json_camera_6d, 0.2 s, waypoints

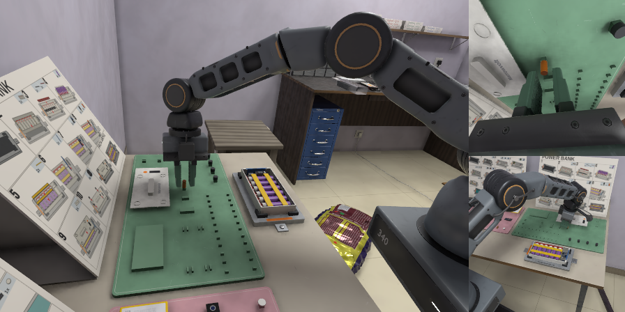R -113 53 660, -4 97 25, 97 -2 24, 19. Base. Camera 1192, 9 -89 -44
{"arm": {"position": [-0.113, 0.053, 0.660], "rotation": [-0.240, -0.252, 0.937, 0.970, -0.020, 0.243], "gripper": 0.019}, "base": [0.000, 0.000, 0.000]}

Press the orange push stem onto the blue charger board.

{"arm": {"position": [-0.113, 0.053, 0.660], "rotation": [-0.240, -0.252, 0.937, 0.970, -0.020, 0.243], "gripper": 0.002}, "base": [0.000, 0.000, 0.000]}
